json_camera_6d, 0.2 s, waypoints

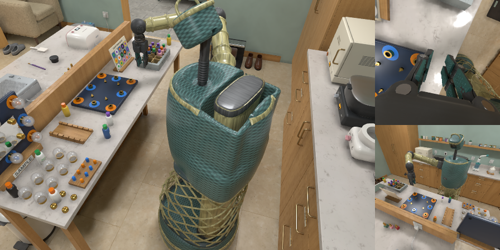R -282 -389 1632, -3 71 70, 96 22 -18, 30. Base. Camera 1015, 2 -71 -70
{"arm": {"position": [-0.282, -0.389, 1.632], "rotation": [0.285, -0.670, 0.686, 0.958, 0.218, -0.185], "gripper": 0.030}, "base": [0.000, 0.000, 0.000]}

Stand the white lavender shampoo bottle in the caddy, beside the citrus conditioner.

{"arm": {"position": [-0.300, -0.352, 1.594], "rotation": [0.284, -0.665, 0.691, 0.958, 0.218, -0.184], "gripper": 0.030}, "base": [0.000, 0.000, 0.000]}
